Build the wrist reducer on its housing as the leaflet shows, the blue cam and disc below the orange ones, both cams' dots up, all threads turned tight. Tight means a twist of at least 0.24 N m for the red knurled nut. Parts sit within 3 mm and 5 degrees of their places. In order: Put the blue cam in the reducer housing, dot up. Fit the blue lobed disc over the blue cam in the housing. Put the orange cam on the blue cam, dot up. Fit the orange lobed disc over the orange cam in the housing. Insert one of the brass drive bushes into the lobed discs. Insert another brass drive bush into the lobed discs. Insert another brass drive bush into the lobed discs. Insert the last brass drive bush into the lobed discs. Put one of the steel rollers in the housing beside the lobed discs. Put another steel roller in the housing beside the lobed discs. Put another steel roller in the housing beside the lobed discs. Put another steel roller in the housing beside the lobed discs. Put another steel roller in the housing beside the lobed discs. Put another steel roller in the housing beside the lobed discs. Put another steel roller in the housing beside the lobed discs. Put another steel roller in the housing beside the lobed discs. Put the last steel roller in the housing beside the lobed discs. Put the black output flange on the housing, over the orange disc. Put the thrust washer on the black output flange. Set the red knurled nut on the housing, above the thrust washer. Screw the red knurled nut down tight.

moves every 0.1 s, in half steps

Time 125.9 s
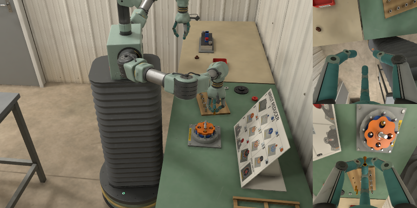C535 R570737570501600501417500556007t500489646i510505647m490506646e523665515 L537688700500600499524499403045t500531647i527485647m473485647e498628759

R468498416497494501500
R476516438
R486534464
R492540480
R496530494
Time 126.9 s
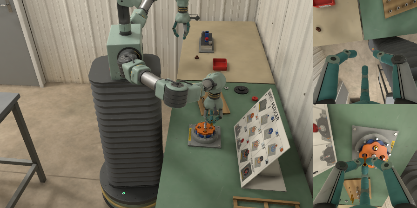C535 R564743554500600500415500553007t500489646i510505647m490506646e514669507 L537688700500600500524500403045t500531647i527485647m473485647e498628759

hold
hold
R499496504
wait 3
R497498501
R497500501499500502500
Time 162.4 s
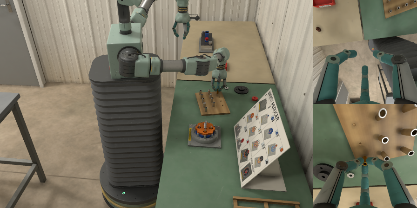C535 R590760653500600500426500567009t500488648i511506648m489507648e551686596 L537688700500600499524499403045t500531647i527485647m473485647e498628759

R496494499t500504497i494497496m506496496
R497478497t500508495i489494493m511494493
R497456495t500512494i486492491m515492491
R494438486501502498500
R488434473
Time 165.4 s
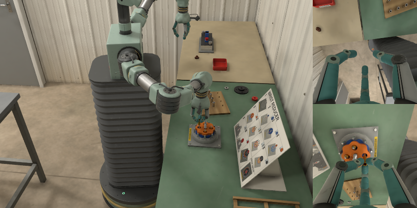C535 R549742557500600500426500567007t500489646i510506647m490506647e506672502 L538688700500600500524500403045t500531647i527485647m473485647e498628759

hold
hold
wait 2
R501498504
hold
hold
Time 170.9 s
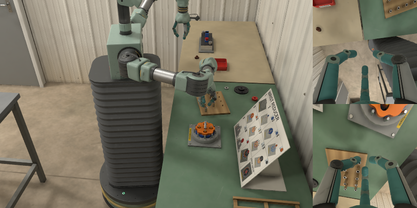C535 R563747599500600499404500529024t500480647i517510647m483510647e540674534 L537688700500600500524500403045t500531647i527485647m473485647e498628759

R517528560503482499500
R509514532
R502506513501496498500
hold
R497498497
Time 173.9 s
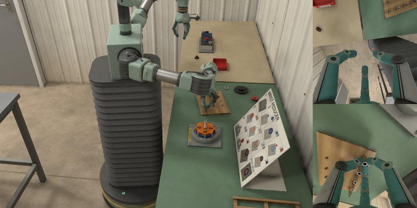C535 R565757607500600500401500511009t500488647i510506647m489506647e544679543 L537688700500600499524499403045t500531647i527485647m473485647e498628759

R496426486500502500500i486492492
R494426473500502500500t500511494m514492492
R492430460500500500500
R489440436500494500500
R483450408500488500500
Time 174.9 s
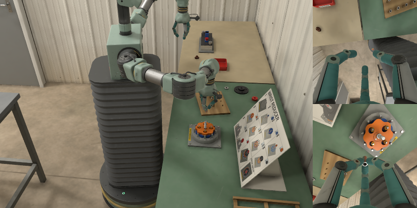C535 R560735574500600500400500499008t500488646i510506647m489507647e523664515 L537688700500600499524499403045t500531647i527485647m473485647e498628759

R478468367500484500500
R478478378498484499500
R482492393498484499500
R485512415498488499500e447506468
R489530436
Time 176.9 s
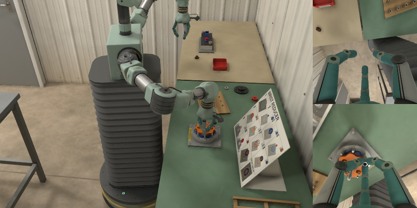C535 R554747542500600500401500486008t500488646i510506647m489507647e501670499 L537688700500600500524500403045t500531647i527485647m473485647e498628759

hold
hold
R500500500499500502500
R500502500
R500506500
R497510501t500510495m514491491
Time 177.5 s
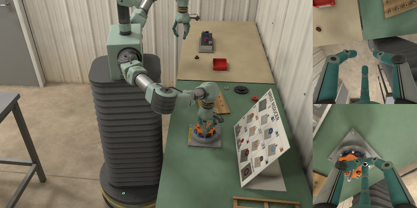C535 R555748542499600500401499486008t500488646i510506647m489507647e502670500 L537688700500600500524500403045t500531647i527485647m473485647e498628759

R497512501
R497512503496500501500
R499510504493500502500
R499510504491500501500
R499510502
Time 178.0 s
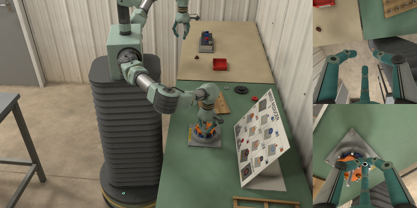C535 R555751542498600496401498486008t500488646i510506647m489506647e504671501 L537688700500600500524500403045t500531647i527485647m473485647e498628759

R498510499500500500500
R496510499507500498500
R496506499509500499500
R496502499
hold
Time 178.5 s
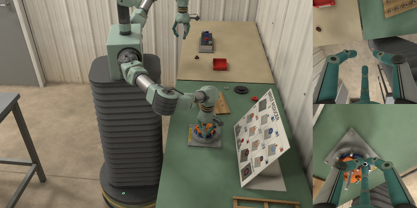C535 R555753542499600500401499486008t500488646i510506647m489506647e503672500 L537688700500600500524500403045t500531647i527485647m473485647e498628759

hold
Rm513492492
Rt500505498i493496497m506496497
Rt500499500i501500500m499500500
R497498501500498500500t500498500i501501500m499501500
R497494501t500497500i502501500m498501500
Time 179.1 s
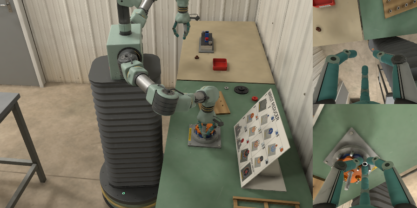C535 R555753542499600500401499486012t500486647i512507647m488507647e503672500 L537688700500600500524500403045t500531647i527485647m473485647e498628759

R497476501t500497499i503502499m497502499
R499454502t500497500
R499434508501500498500t500498500i503502500m498501500
R500426515
R500428527501500498500
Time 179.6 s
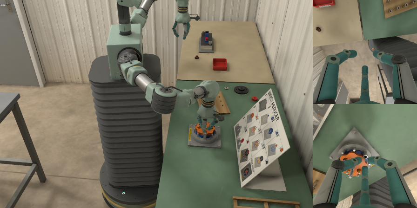C535 R555744543499600500401499485019t500483647i515509647m485509647e502669500 L537688700500600500524500403045t500531647i527485647m473485647e498628759

R502434540t500497500i502501500m498501500e524470516
R505450563501506498500e540472525
R507464582500512500500t500498500e557472537
R511486604500518500500e578486552
R513502622500520500500
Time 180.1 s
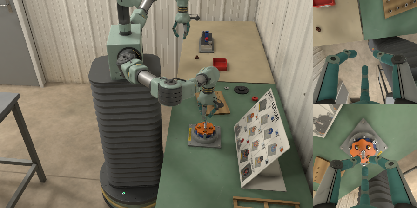C535 R557734557500600500400500491024t500480647i517510647m483510647e510663505 L537688700500600500524500403045t500531647i527485647m473485647e498628759

R514514633500520500500
R514518635500520500500
R514520635500520500500
R514520635500520500500
R514520635501518498500
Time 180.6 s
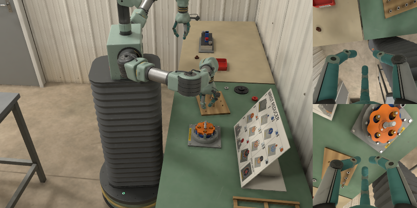C535 R561739585500600499400500506024t500480647i517510647m483510647e531666523 L537688700500600500524500403045t500531647i527485647m473485647e498628759

R514520635503518499500
R514518628503518499500
R512518619503518499500
R507524595500514500500
R505534571500510500500
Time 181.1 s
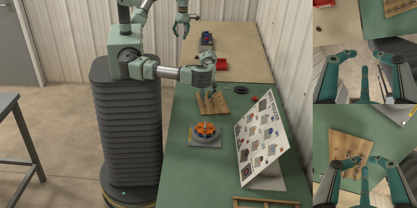C535 R564743610500600500402500518024t500480647i517510647m483510647e545671546 L537688700500600500524500403045t500531647i527485647m473485647e498628759

R502542540
R502544521
R500532506
hold
hold
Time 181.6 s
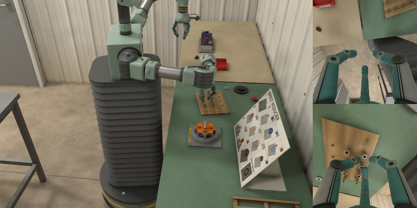C535 R565751618499600500402500521024t500480647i517510647m483510647e548677552 L537688700500600499524499403045t500531647i527485647m473485647e498628759

R497498497
hold
R497500497
R499512497501492498500
R499526497501484498500
R499534497500484500500
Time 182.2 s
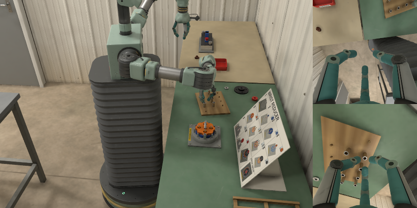C535 R565753618500600500401500517024t500480647i517510647m483510647e548678552 L537688700500600499524499403045t500531647i527485647m473485647e498628759

R498536499
R498530499
R498524499t500504500i496498500m504498500
Rt500505500m504497500
Rt500505500i496497500m504497500
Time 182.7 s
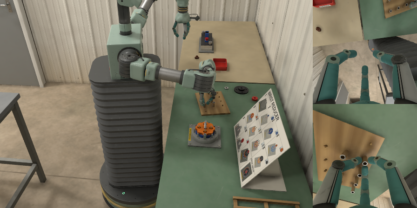C535 R565760618500600500401500513018t500483647i515509647m485509647e548682553 L537688700500600499524499403045t500531647i527485647m473485647e498628759

R499498497501498498500t500505500i495497500m505497500
Rt500505500m505498500
Rt500505500i495497500m505497500
R496494499500498500500t500503498i495497497m504497497
R496478499t500506496i490494494m509494494
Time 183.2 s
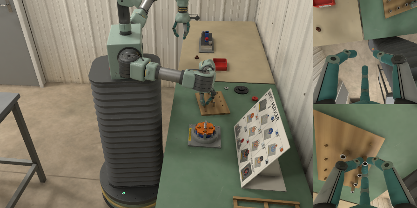C535 R565760618500600500401500512010t500487647i511506647m489506647e548682552 L537688700500600499524499403045t500531647i527485647m473485647e498628759

R497458495t500510493i486492490m514492490
R502440486500502500500t500511494e498458487
R503436470i487493492m513493492e494452473
R510444442500506500500
R517460413500510500500
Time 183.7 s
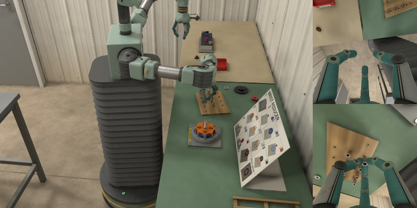C535 R566749612500600500401500513009t500488646i511506646m489506646e547674548 L537688700500600499524499403045t500531647i527485647m473485647e498628759

R523472388502514501500
R526478374500514500500
R526480367500514500500
R524478367500514500500
R515480366500514500500
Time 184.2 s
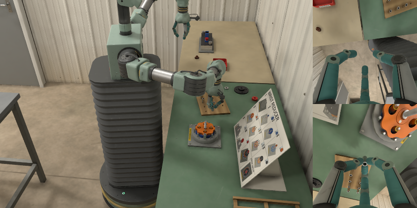C535 R572744585500600500403500524009t500488646i511506646m489506646e536670529 L537688700500600499524499403045t500531647i527485647m473485647e498628759

R503478365500514500500
R488480366498514499500
R478480367500514500500
R467480374500512500500
R463484381500512500500
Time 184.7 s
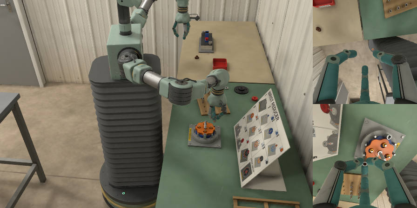C535 R568740557500600501406500534009t500488646i511506646m489506646e519668511 L537688700500600499524499403045t500531647i527485647m473485647e498628759

R465500405497510501500
R473516428497508501500
R484534459
R492542479
R496532492
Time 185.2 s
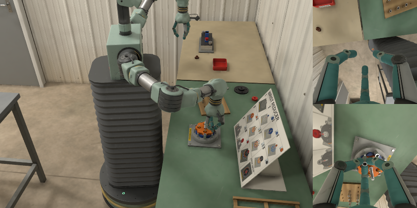C535 R564746544500600500407500538009t500488646i511506646m489506646e509671503 L537688700500600500524500403045t500531647i527485647m473485647e498628759

hold
hold
hold
hold
R497500501
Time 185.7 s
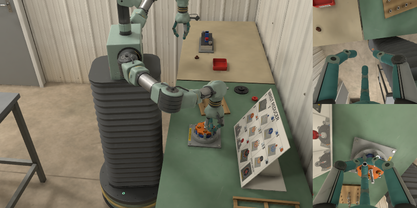C535 R564747544500600500407500538009t500488646i511506646m489506646e509672503 L537688700500600500524500403045t500531647i527485647m473485647e498628759

R499502502
R499506502e507500504
R499508502e507498504
R497510501499500497500
R497512501497500495500
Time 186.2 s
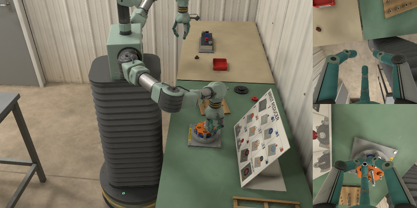C535 R564749544500600499407501538009t500488646i511506646m489506646e509672504 L537688700500600500524500403045t500531647i527485647m473485647e498628759

R495512503496500492500
R495512503
R497510501
R497508501500500500500
R500508500503500505500
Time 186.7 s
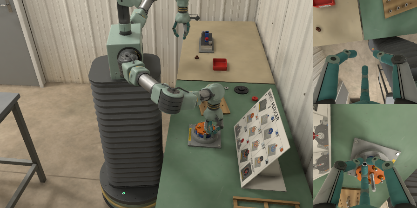C535 R564752544503600498407503538009t500488646i511506646m489506646e509673503 L537688700500600500524500403045t500531647i527485647m473485647e498628759

R500506500
R500504500503500505500i488492492
R497500501
hold
hold
hold
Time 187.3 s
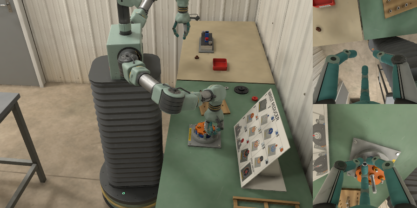C535 R564753544500600499407500538009t500488646i511505646m490506646e510674504 L537688700500600500524500403045t500531647i527485647m473485647e498628759

Rt500505498i493496497m507496497
Rt500499500i499500500m501500500
R498496499500498500500t500499500i501501500m499501500
R498494499t500498499i502501499m498501499
R497476501t500497499i502501499m497501499
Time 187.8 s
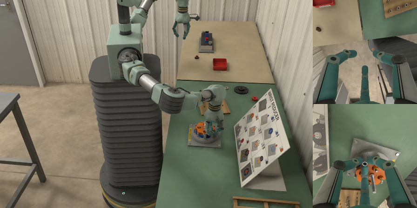C535 R564753544500600500407500537013t500485646i513507646m488507646e510673504 L537688700500600500524500403045t500531647i527485647m473485647e498628759

R499458504t500501500i499500500m501500500
R503444518t500497500i504502500m496502500
R510444535501498498500t500496501m496503501
R519458567500496500500i504503500
R530476591500494500500i502502501
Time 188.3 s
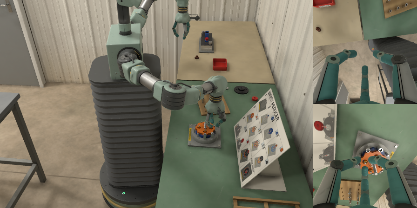C535 R566743551500600500407501536023t500481647i517509646m484510647e512670505 L537688700500600500524500403045t500531647i527485647m473485647e498628759

R535490614500492500500
R536498623500492500500e588496579
R531498627500492500500
R526500628500492500500
R519498630502492501500
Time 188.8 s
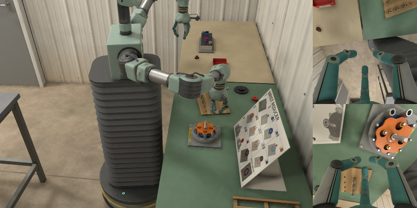C535 R574743577500600499405500530024t500480647i518510647m483510647e530669521 L538688700500600500524500403045t500531647i527485647m473485647e498628759

R515500631503492499500
R510498631501492498500
R509500631501492498500
R508500626500492500500
R508502620502492501500
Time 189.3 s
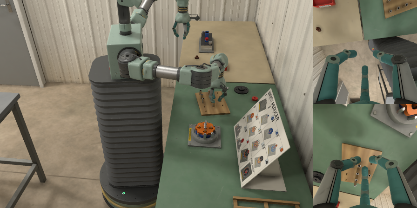C535 R577744606500600500403500524024t500480647i518510647m483510647e544670542 L537688700500600500524500403045t500531647i527485647m473485647e498628759

R504512598
R502522572501494498500
R501534542
R500540521
R498532506
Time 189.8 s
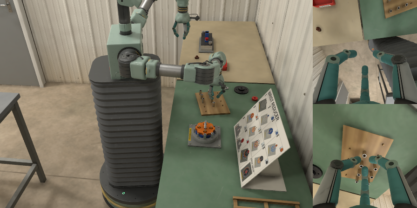C535 R578749619500600500402500521024t500480647i518510647m483510647e549674556 L537688700500600499524499403045t500531647i527485647m473485647e498628759

hold
hold
hold
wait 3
R497498495
hold
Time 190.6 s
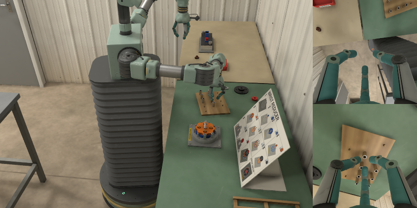C535 R578751619501600500402501521024t500480647i518510647m483510647e549676556 L537688700500600499524499403045t500531647i527485647m473485647e498628759

hold
hold
hold
R498512499500492500500
R500526500500484500500
R498536499500484500500
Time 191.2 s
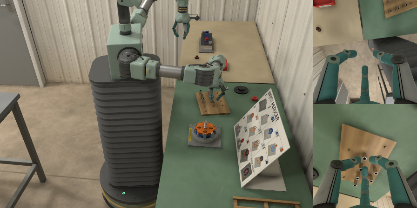C535 R579754618500600500401500516024t500480647i518510647m483510647e549677556 L537688700500600499524499403045t500531647i527485647m473485647e498628759

R498536499
R498530499
R498524499t500504500i496498500m504498500
R499512497t500505500i495497500m505497500
R499504497500498500500t500505500i495497500
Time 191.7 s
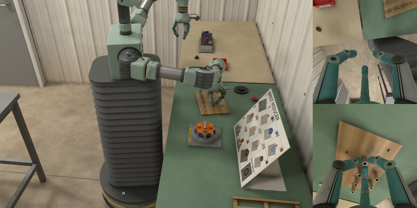C535 R579760619500600500401500513016t500484647i514508647m486508647e549681557 L537688700500600499524499403045t500531647i527485647m473485647e498628759

Rt500505500i495497500m505497500
Rt500505500i495497500m505497500
R496498499500498500500t500501500i497498500m501499500
R496494499t500504497i494497496m506496496
R497478497t500508495i489494492m511493492
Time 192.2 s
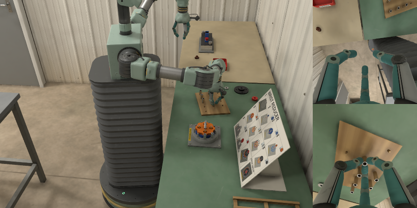C535 R579760619500600500401500512010t500487647i511506647m489506647e549681558 L537688700500600499524499403045t500531647i527485647m473485647e498628759

R497458495t500512494i486492491m515492491
R497442489t500511495
R495436477500502500500
R492446453500506500500
R490456427502508501500m513492492
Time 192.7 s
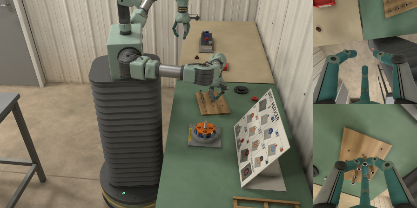C535 R578749614500600500401500513009t500488646i511506646m490506646e548674553 L537688700500600499524499403045t500531647i527485647m473485647e498628759

R486470401502510501500
R485476384500508500500
R483480375500508500500
R482478372500508500500
R482478372500510500500
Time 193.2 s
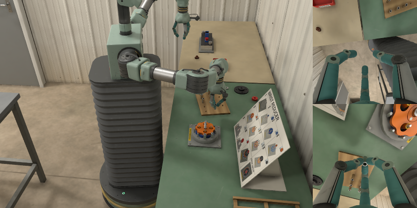C535 R575744589501600500402500520009t500488646i511506646m489506646e539670533 L537688700500600499524499403045t500531647i527485647m473485647e498628759

R482478372499510502500
R483480375499510502500
R483480377499510502500
R483482381498510499500e435486435
R484486392498510499500
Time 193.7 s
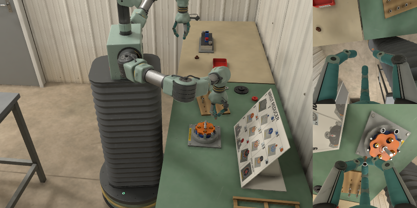C535 R571740562500600500404500527009t500488646i511506646m489506646e523668515 L537688700500600500524500403045t500531647i527485647m473485647e498628759

R488502414
R490518438500504500500
R495534463
R495540482
R498530493
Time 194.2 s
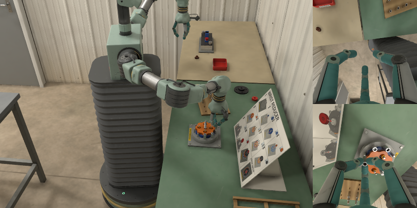C535 R570746551500600500404500529009t500488646i511506646m489506646e516670508 L537688700500600500524500403045t500531647i527485647m473485647e498628759

hold
hold
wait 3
R497496503
R499496504
hold
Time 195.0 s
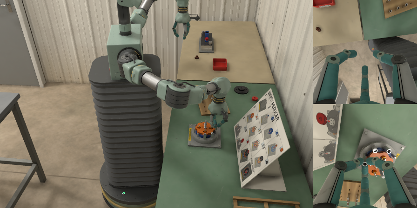C535 R570747551500600500404500529009t500488646i511506646m489506646e516671508 L537688700500600500524500403045t500531647i527485647m473485647e498628759

hold
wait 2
R497500501
R497502501501500498500
R497506501
R498508499
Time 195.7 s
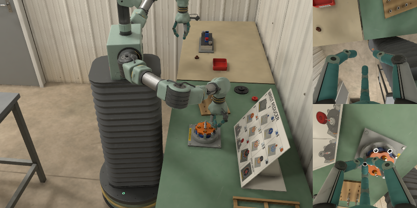C535 R570747552501600500404500529009t500488646i511506646m489506646e516671508 L537688700500600500524500403045t500531647i527485647m473485647e498628759

R498510499499500497500
R498512499499500496500
R496512501501500492500
R496512501
R496510501502500494500
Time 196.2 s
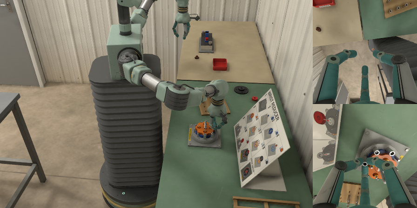C535 R570751551504600500405504529009t500488646i511506646m489506646e515673507 L537688700500600500524500403045t500531647i527485647m473485647e498628759

R497508501500500500500
R499508502499500504500
R499508502498500508500
hold
hold
